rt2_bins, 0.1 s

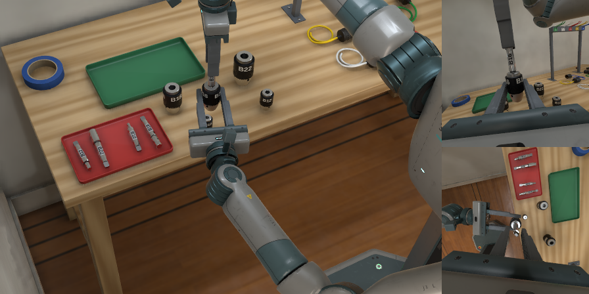R 414 -476 298, -1 -1 -100, -34 -94 1, 32. L 412 -483 193, -32 -95 1, -95 32 0, 42. Camera 870 407 1242, -30 -55 -78, -89 45 3

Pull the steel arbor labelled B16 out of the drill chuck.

0 128 128 124 128 128 128 191 128 128 128 128 128 128 190
